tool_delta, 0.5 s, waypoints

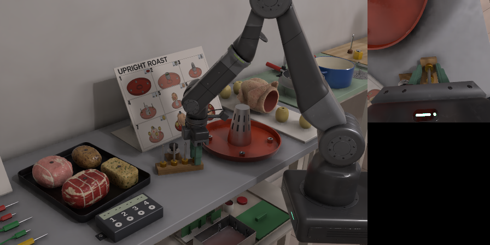R 55 728 1205, 0 100 0, 27 0 -96, 36. Camera 763, 1 45 89, 100 -2 0

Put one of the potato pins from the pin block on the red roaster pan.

R500500491500500500478
